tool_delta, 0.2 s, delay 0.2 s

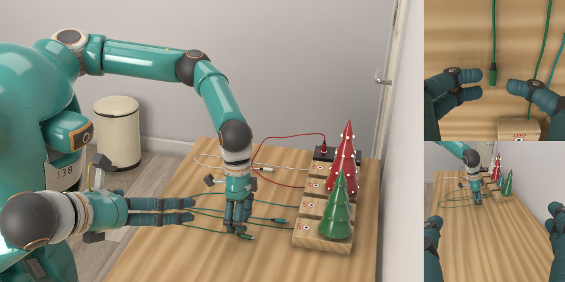R -95 522 815, 58 35 73, 81 -17 -56, 126, tips 0 -75 146, 12 74 147, -12 74 147. L 80 814 1169, 10 99 -3, 37 -1 93, 26, tips 0 22 129, 12 -21 131, -12 -21 131. Base. Camera 846, 0 45 89, 100 -1 0

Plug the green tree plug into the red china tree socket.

R500500500 L501501509500499500497t500500500i500501500m500501500 B500500500
